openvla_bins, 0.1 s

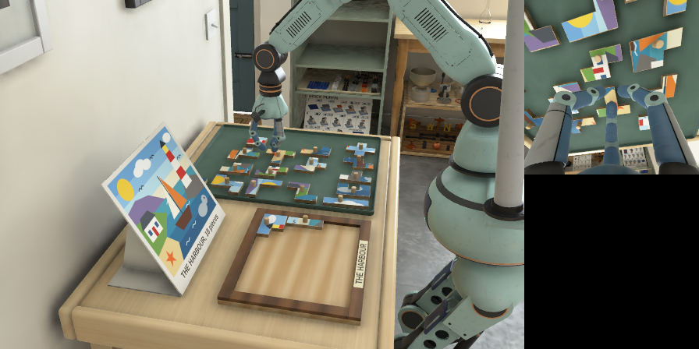R 22 -82 1519, 0 88 47, -56 -38 73, 21, tips 0 -18 146, 16 9 147, -16 9 146. Base. Camera 729, -1 -88 -48

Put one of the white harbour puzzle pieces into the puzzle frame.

123 119 145 128 112 119 38 128 128 128 128 128 128 128 128 128 128 128 128
